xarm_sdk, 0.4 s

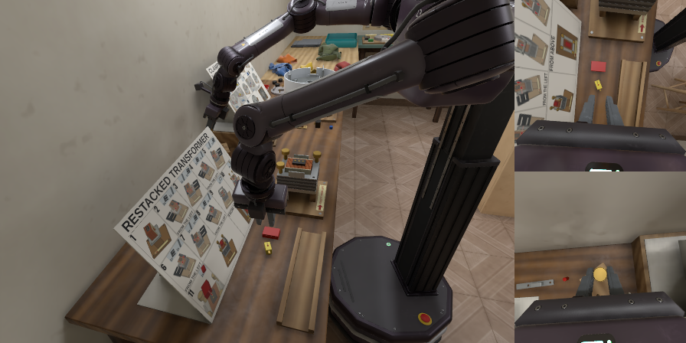R 724 -234 139, 41 -11 -90, -27 -96 0, 23. L 520 277 142, -7 -25 -96, -96 27 0, 20. Base. Camera 514 775 629, 3 -82 -57, -100 0 -6
right.set_servo_cartesian([724.0, -233.7, 138.7, -179.8, -25.2, -15.7])
right.set_gripper_position(182)
left.set_servo_cartesian([520.3, 277.4, 142.0, 179.9, -15.2, -105.7])
left.set_gripper_position(153)
base.move(0.0, 0.0, 0.0)

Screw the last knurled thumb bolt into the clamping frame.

right.set_servo_cartesian([690.8, -204.1, 213.1, -180.0, -24.8, -13.7])
right.set_gripper_position(4)
left.set_servo_cartesian([519.8, 277.4, 142.3, 179.9, -15.1, -105.6])
base.move(0.0, 0.1, 0.0)
